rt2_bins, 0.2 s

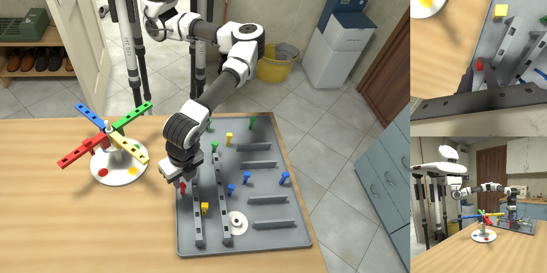R 782 43 94, -1 -1 -100, -53 85 0, 26. Base. Camera 1158 36 761, -62 11 -78, 10 99 5

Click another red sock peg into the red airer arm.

0 129 129 120 127 134 130 195 128 128 128
